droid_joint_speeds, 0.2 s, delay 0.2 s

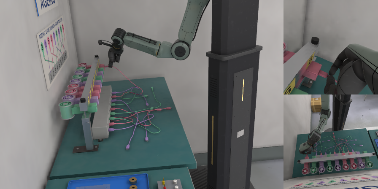R joints -44 12 98 -35 -84 77, 562 317 171, 19 21 -96, 85 -52 6, 0, tips 22 45 129, 25 67 131, 8 53 78, -13 51 69. Torso joints 779. Base. Camera -1086 1090 713, 80 -47 -38, -53 -84 -7

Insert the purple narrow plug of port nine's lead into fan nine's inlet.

[0.00, 0.00, -0.01, 0.00, 0.00, 0.00, 0.96, 0.000, 0.000, 0.000, 0.000, 0.000, 0.000, 0.000, 0.004, 0.014, 0.000, -0.005, 0.019, 0.000, 0.000, 0.000, 0.00]
